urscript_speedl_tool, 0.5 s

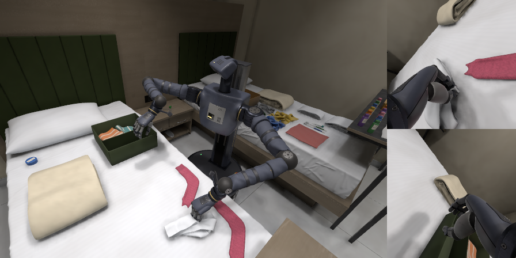R -252 654 875, -23 97 -5, -55 -17 -82, 40, tips 15 19 124, 21 74 126, 4 74 125, -12 75 122, -28 77 109. L 78 842 508, -4 100 -2, 95 5 31, 0, tips 15 -38 125, 21 -52 126, 2 -50 125, -13 -48 122, -28 -49 109. Base. Camera 1437, 4 56 83, 100 -7 0

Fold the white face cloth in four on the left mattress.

speedl(in_tool([0.000, 0.000, 0.000, 0.00, 0.00, 0.00]), a=5) # right
rq_move(147) # right
set_thumb([0.000, 0.000, 0.000]) # right
set_index([0.000, 0.000, 0.000]) # right
set_middle([0.000, 0.000, 0.000]) # right
set_ring([0.000, 0.000, 0.000]) # right
set_little([0.000, 0.000, 0.000]) # right
speedl(in_tool([-0.003, -0.007, -0.046, 0.02, 0.00, 0.00]), a=5) # left
rq_move(255) # left
set_thumb([0.000, 0.000, 0.000]) # left
set_index([0.000, 0.000, 0.000]) # left
set_middle([0.000, 0.000, 0.000]) # left
set_ring([0.000, 0.000, 0.000]) # left
set_little([0.000, 0.000, 0.000]) # left
set_base([0.000, 0.000, 0.000])
